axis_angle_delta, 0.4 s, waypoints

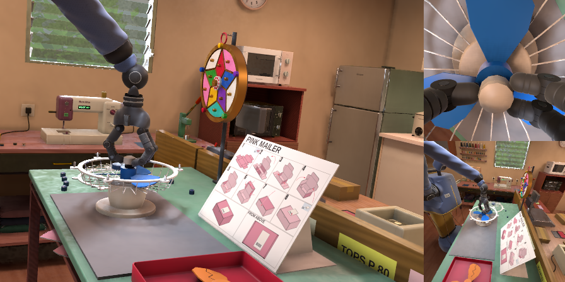R 684 -95 1011, 0 0 -100, 93 -37 0, 28, tips 0 -26 159, 15 25 160, -15 24 160. Base. Camera 639 -1498 1333, 20 97 -16, 98 -19 10

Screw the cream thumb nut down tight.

position: 0.1 0.1 0.0; rotation: 0.00 0.00 -1.00 35.5; gripper: 1.2; thumb: 0.0 0.3 -0.3; index: 0.0 -0.5 -0.2; middle: 0.0 -0.4 -0.2
base: -0.1 0.1 0.0
